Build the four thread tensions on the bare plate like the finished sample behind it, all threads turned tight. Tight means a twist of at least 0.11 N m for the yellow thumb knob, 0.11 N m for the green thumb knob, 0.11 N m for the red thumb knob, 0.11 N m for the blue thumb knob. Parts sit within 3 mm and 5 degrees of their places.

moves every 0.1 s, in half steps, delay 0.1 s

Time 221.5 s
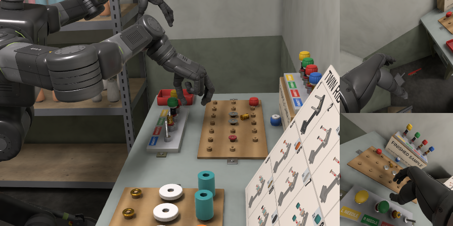C523 R515601525504600503599497486037t514521624i524573625m507573625r490541564l478539558e454555452 L484573640500600500401500488096t515512623i521394624m504394625r487393622l472396602e419559695

R601508560498500499500r500499501l500500501
R601508560498500499500r500499501
R601508560498500499500
R598508559498500499500
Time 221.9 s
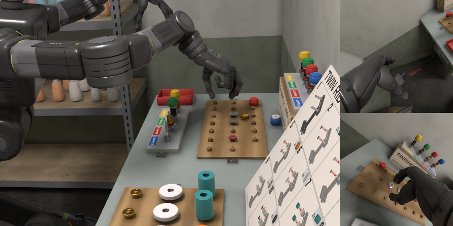C523 R535603536503600501599497486037t515521624i524573625m507573625r490540566l478539559e467555468 L484572640500600500401500488096t515512623i521394624m504394625r487393622l472396602e419559695

R595510554498502499500
R582512547498502499500
R564514535
R542514521
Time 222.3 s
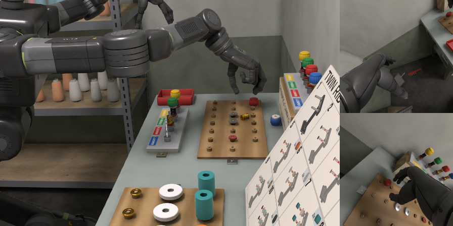C523 R552605547503600500599497485037t515521624i524573625m507573625r490540566l478539559e475556487 L484573640500600500401500488096t515512623i521394624m504394625r487393622l472396602e419559695

R524514510
R509508504
hold
hold
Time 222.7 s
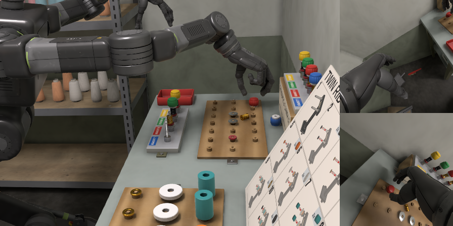C523 R557607549504600499599496485037t515521624i524573625m507573625r490540566l478539559e477558494 L484572640500600500401500488096t515512623i521394624m504394625r487393622l472396602e419559695

hold
R498508499
R498518499
R498528499
R499526498
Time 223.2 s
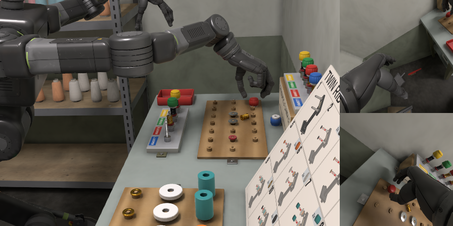C523 R557610550504600499599496485037t515521624i524573625m507573625r490540566l478539559e477559494 L484573640500600500401500488096t515512623i521394624m504394625r487393622l472396602e419559695

R499520498
R498510499
R498504499
hold
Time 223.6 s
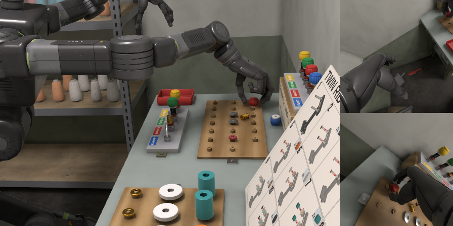C523 R557614550504600499599496485037t515521624i524573625m507573625r490540566l478539559e477561494 L484573640500600500401500488096t515512623i521394624m504394625r487393622l472396602e419559695

hold
hold
R498496499500498500500t500503500i500497500m500497500
Rt500509500i500492500m500492500
R499496498500498500500t500509500i500491500m500491500
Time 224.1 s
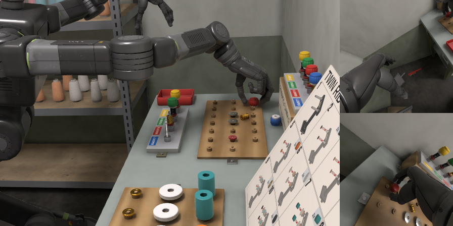C523 R557614550504600499599496486034t515522624i524572625m507571625r490540566l478539559e477561494 L484573640500600500401500488096t515512623i521394624m504394625r487393622l472396602e419559695

Rt500506499i500498500m500498500r500500499
Rt500499500i500499500m499500500r499500500
R497496497t500500499i500497500m500499500
R494488495t500507498i499495499m500494498r500500499l501500499
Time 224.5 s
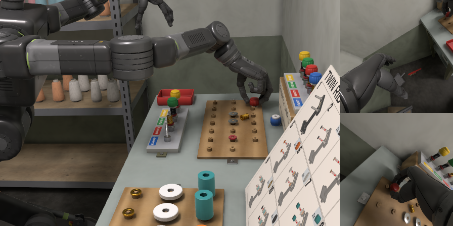C523 R557614550504600499599496486025t515527624i524566625m506567625r490540566l478539559e477561494 L484573640500600500401500488096t515512623i521394624m504394625r487393622l472396602e419559695

R487480491t501515496i499492498m500492497r501500497l501500497
R465476479500494500500t501514497i499495498
R439476464500488500500m500494498r500500497
R416474447500476500500t501512497i499495498r500500497l501500498
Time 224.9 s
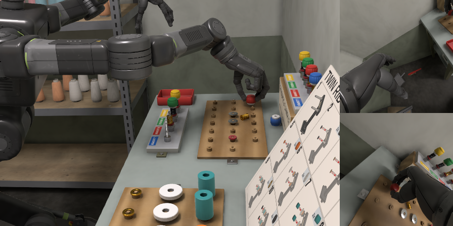C523 R553611547504600499599496489020t515529624i524564625m506565625r490540563l479539557e476560490 L484573641500600500401500488096t515512623i521394624m504394625r487393622l472396602e419559695

R401470439500468500500t501514496i499494498m500493498l501500498
R396472437501462502500t501515495i499493498m499492497r500500497l500500498
R394472437501458502500t501517495i499492498m499491497r500500497l500500498
R397474440501456502500l500500498
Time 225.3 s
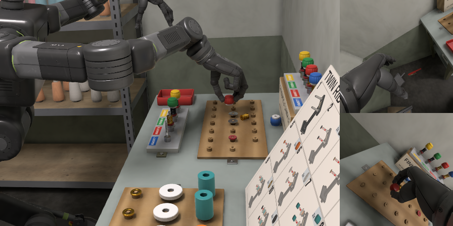C523 R535606536504600500599496510020t515530624i524564625m506565625r490540560l479539555e467557469 L484572640500600500401500488096t515512623i521394624m504394625r487393622l472396602e419559695

R399474440501456502500r500501498l500501498
R397474440501458502500r500501498l500501498
R397472439501458502500
R399474440501462502500
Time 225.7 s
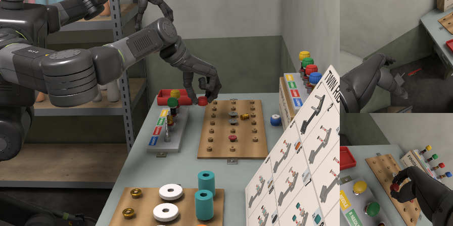C523 R515601525504600501593496537020t515530624i524564625m506565625r491541558l479540552e451556449 L484572640500600500401500488096t515512623i521394624m504394625r487393622l472396602e419559695

R407474444501468502500r499501499l500501499
R420480455501476502500
R440484467500484500500
R465492481r500502499
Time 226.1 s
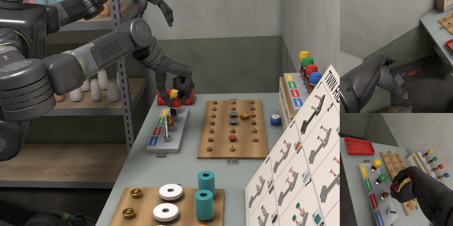C523 R498597515503600502584496554020t515530624i524564625m506565625r490541556l478541551e433557437 L484572640500600500401500488096t515512623i521394624m504394625r487393622l472396602e419559695

R483498490500496500500t501514496i499493498m500493497
Rt500511497i499495499m500494498
hold
hold
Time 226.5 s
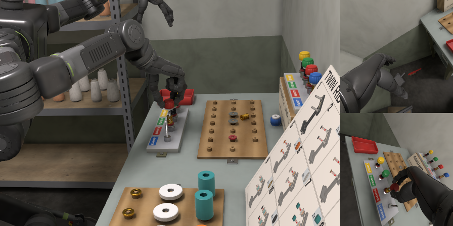C523 R495597513504600502582496556020t515529624i524564625m506565625r490543556l478541551e428557434 L484572640500600500401500488096t515512623i521394624m504394625r487393622l472396602e419559695

R498504501i499494498
R499508502
R499510502
R498510501
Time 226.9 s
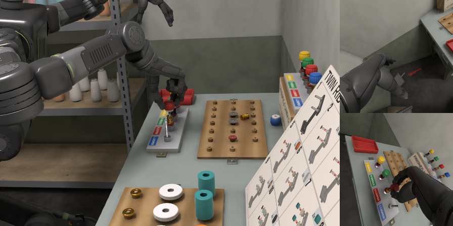C523 R495598513503600502582496556020t515529624i524564625m506565625r490543556l478541551e428557435 L484572640500600500401500488096t515512623i521394624m504394625r487393622l472396602e419559695

R498512501
R498512499
R498510501
R498506499
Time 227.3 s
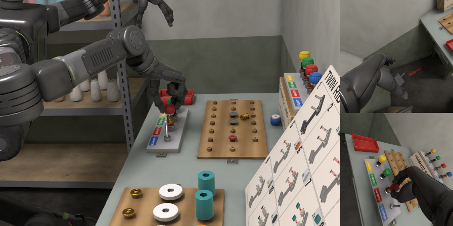C523 R495601513503600502582496556020t515529624i524564625m506565625r490543556l478541551e428558435 L484572640500600500401500488096t515512623i521394624m504394625r487393622l472396602e419559695

R498504499t500513497
Rt501515496i499493498m500493497
Rt501516495m500492497
Rt501517495i499492498
hold
R498502501499518502500
R498502501499552502500e521492508
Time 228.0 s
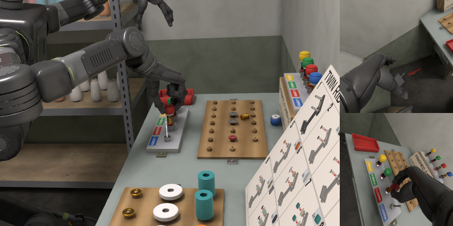C523 R495601513504600502582496556020t515530624i524564625m506565625r490543556l478541551e428558434 L484572640500600500401500488096t515512623i521394624m504394625r487393622l472396602e419559695

R499504502499584502500
R499502502500606500500
R501502502500618500500
R501502502500626500500
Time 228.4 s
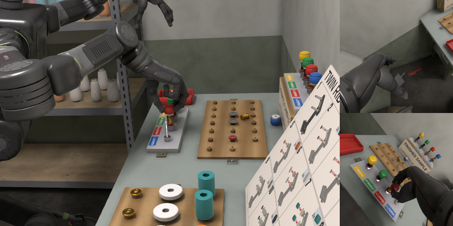C523 R495601513503600500599497514019t514530624i524563625m506565625r490543556l478541551e435557438 L484572640500600500401500488096t515512623i521394624m504394625r487393622l472396602e419559695

R501502502500628500500e617482593
R501502502498626501500e604454601
R500502500498626501500e584426603
R502502499496626501500e565412600
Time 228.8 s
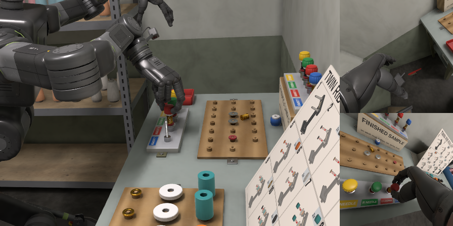C523 R496601514502600499578498437019t514530624i524563625m506565625r490543556l478541551e455553454 L484572640500600500401500488096t515512623i521394624m504394625r487393622l472396602e419559695

R501502498496626501500t504517495m500491497e544408593
R499502496498628501500e530414589 Le500502500
R499502496500628500500e518422582
R501500496500628500500e511442568
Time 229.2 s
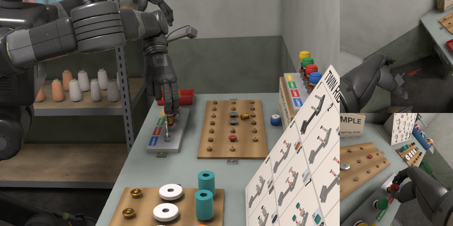C523 R496601514500600497506497400020t514530624i524563625m506565625r490543556l478541551e465536471 L484572641500600500401500488096t515512623i521394624m504394625r487393622l472396602e419559695

R501498496500628500500
R498500494500628500500e507506510
R498500494502628499500
R498500494500626500500
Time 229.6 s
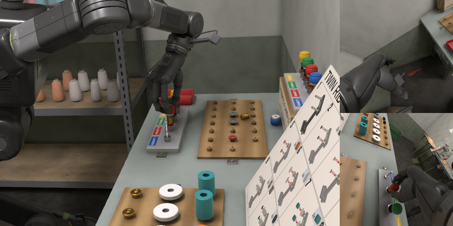C523 R496601513498600497429496429020t515530624i524563625m506565625r490543556l478541551e467530480 L484572641500600500401500488096t515512623i521394624m504394625r487393622l472396602e419560695

R496500495500628500500
R496500495500626500500
R496500495502628499500
R494500495502628499500e448530407
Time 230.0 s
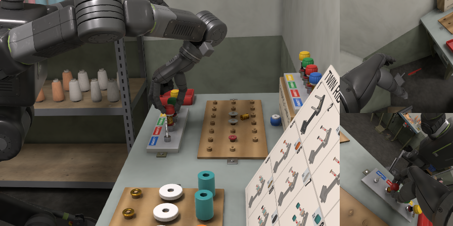C523 R496601513497600499400497504020t515530624i524563625m506565625r490543556l478541551e464533472 L484573640500600500401500488096t515512623i521394624m504394625r487393622l472396602e419560695

R495500497502630499500e434544394
R495500497500626500500
R495500497500626500500
R496500499502628499500e401528412
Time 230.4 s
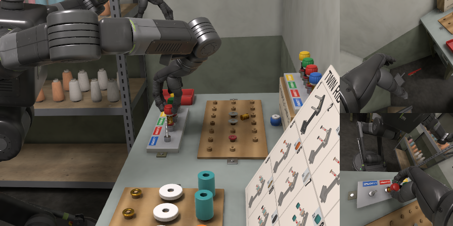C523 R496601513498600502436497577020t515530624i524563625m506565625r490543556l478541551e453539454 L484572640500600500401500488096t515512623i521394624m504394625r487393622l472396602e419560695

R494500500502622499500e405536424
R496498499502612499500
R496498501502584499500
R496498501502546499500
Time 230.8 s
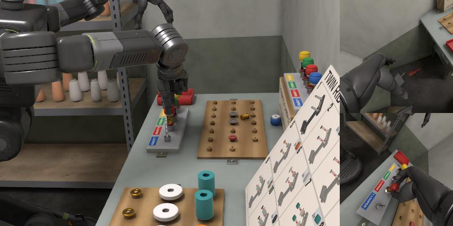C523 R495601513500600502510497599019t514530624i524564625m506565625r490543556l478541551e436544440 L484572640500600500401500488096t515512623i521394624m504394625r487393622l472396602e419560695

R496498501502518499500
Rt504517495
hold
Rt503511497i498494498m500494498
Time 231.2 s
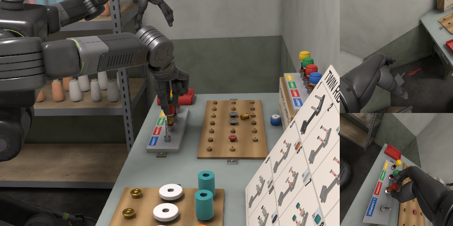C523 R495601513501600504531496595020t515530624i524564625m506565625r490543556l478541551e432545438 L484572640500600500401500488096t515512623i521394624m504394625r487393622l472396602e419560695

R498498499500498500500t501504499i499498499m500498499
R499498498t499500500i500501500m500501500
R499498498500498500500t499499500m500501500
R500498500500496500500t500498500i500501500m500501500
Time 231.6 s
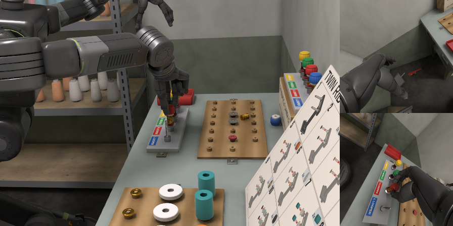C523 R495601513501600504530496595022t515529624i524565625m506566625r490543556l478541551e432545438 L484572640500600500401500488096t515512623i521394624m504394625r487393622l472396602e419560695

R500498500500480500500t500497500i500502500m500502500
R500498500500458500500t500496500i500504500m500504500
R499498498498426501500
R502498499498400501500m500502500r500499501l500499501
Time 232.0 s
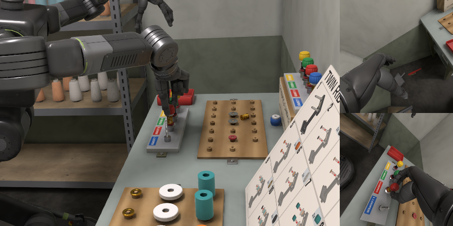C523 R495601513500600504518496598027t515526624i524568625m506569625r490543556l478541551e434545439 L484572640500600500401500488096t515512623i521394624m504394625r487393622l472396602e419560695

R502496501500384500500t500499500r500499502l501498503
R501496504502378499500m500499500r500498506l500498505
R499496502502378499500t500499500r500499504
R499496502500378500500r500498504e580490587
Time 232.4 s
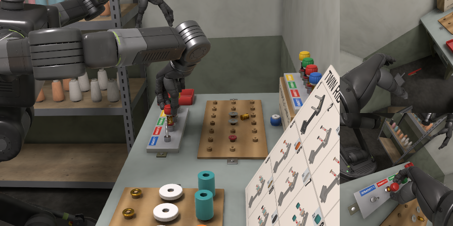C523 R496601513498600503449497586031t515524624i524570625m506571625r490542558l479540554e450544450 L484573640500600500401500488096t515512623i521394624m504394625r487393622l472396602e419560695

R499498502498378499500r500499505l501500502
R499498502498378499500
R498500501498380499500r500501503l501500502e544484573
R500498500498378501500r500500502l500500502e531460572
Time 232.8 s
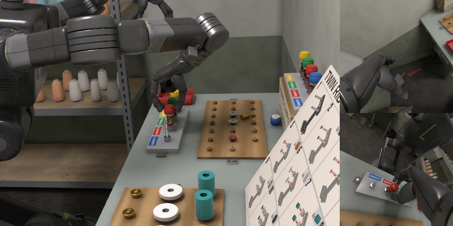C523 R496601513497600501402497522031t514524624i524570625m506570625r490540564l479539557e463543465 L484572640500600500401500488096t515512623i521394624m504394625r487393622l472396602e419560695

R500496500498380501500r500500501e519446563
R498496501500380500500l500500502e507442552
R496498501499380498500e497450532
R496496501499378498500
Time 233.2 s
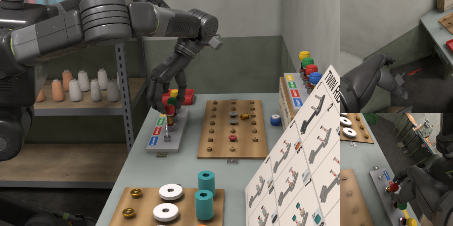C523 R496601513497600498416496445031t514524624i524570625m506570625r490540566l479539559e467534477 L484573640500600500401500488096t515512623i521394624m504394625r487393622l472396602e419560695

R496498499500380500500
R498498499500378500500e481482478
R498498499500378500500
R496496499500380500500e463480452
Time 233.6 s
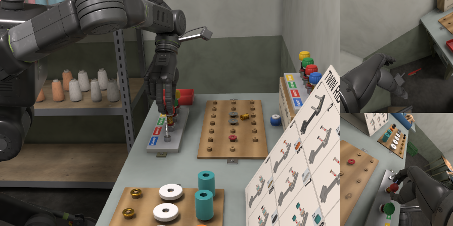C523 R496601513500600497483497402031t514524624i524570625m506570625r490540566l479539560e465529476 L484572640500600500401500488096t515512623i521394624m504394625r487393622l472396602e419560695

R496498499500378500500
R495498497500380500500e446514416
R497498497500380500500
R497498497500382500500
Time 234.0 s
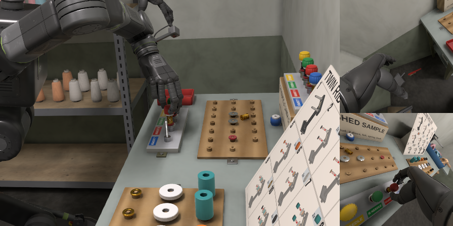C523 R495601514502600497560497420031t514524624i524570625m506570625r490540566l479539560e456527464 L484572640500600500401500488096t515512623i521394624m504394625r487393622l472396602e419560695

R497500497500380500500
R497500497500380500500e397560399
R499500496501388498500
R501498496501396498500
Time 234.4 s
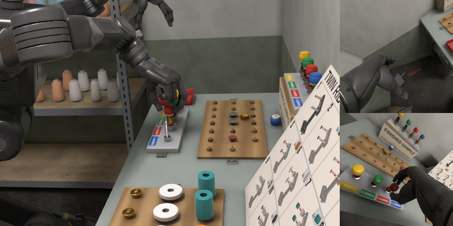C523 R495601513502600499599497486031t514524624i524570625m506570625r490540566l479539560e440537445 L484572640500600500401500488096t515512623i521394624m504394625r487393622l472396602e419560695

R501498496502410499500
R501498498500422500500
R501498498500442500500
R500498500500468500500
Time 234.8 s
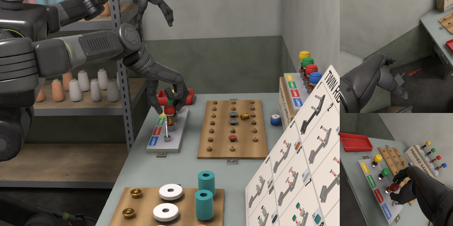C523 R495601513503600501588497547031t514524624i524570625m506570625r490540566l479539560e428546436 L484572640500600500401500488096t515512623i521394624m504394625r487393622l472396602e419560695

hold
hold
R498498499
Rt501501500i500498500m500498500
Rt501504500i500495500m500495500
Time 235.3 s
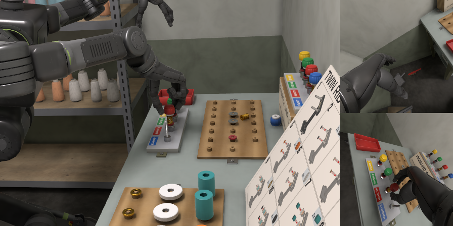C523 R495601513503600502581497559031t514524624i524570625m506570625r490540566l479539560e427547435 L484572640500600500401500488096t515512623i521394624m504394625r487393622l472396602e419560695

Rm500495500
R498498501500502500500t500504500i499495500m500495500
R498498501500504500500t500504501i499500500m500500499
R496498499500528500500e506510500
